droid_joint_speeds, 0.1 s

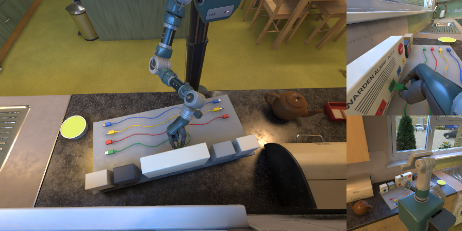R joints 27 29 -22 91 -14 -84 122, 650 -333 65, 67 -2 -74, -2 -100 0, 4, tips 15 33 124, 16 60 125, 6 45 63, -10 42 56, -22 41 51. Torso joints 802. Base. Camera 850 -387 769, -45 9 -89, 23 97 -3

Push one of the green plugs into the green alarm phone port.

[0.06, -0.05, 0.01, -0.09, 0.01, 0.00, 0.01, 1.00, 0.000, 0.000, 0.000, 0.000, 0.000, 0.000, 0.000, 0.000, 0.000, 0.000, 0.000, 0.000, 0.000, 0.000, 0.000, 0.000, 0.000, 0.000, 0.00]
